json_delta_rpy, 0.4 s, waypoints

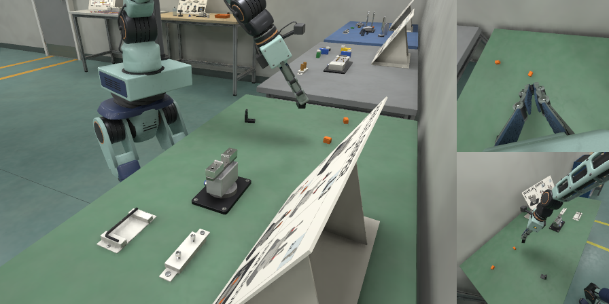R 594 163 153, 37 40 -84, 74 -68 0, 8. Base. Camera 1091 -593 455, -64 61 -48, 69 72 0

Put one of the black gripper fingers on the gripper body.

{"arm": {"position": {"x": 7.6, "y": -162.6, "z": 39.3}, "rotation": {"roll": -0.5, "pitch": 0.0, "yaw": -13.9}, "grip": 0.00}}
